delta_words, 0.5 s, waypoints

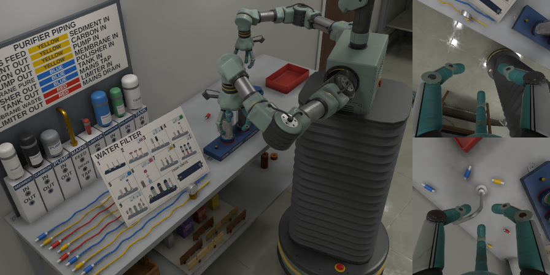R 129 1033 1950, 0 100 0, -32 0 -95, 45, tips 0 -30 146, 26 15 147, -27 16 147. L 35 896 1237, 0 100 1, -23 -1 97, 69, tips 0 43 147, 37 -21 147, -37 -21 147. Base. Camera 2017, -4 60 80, 100 6 0

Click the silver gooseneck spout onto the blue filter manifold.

R right 1 down 63 away 1 tipaway 0 close 34t500511497i486492495m513492496 L right 0 open 1t500500500i500500500m500500500 B500500500
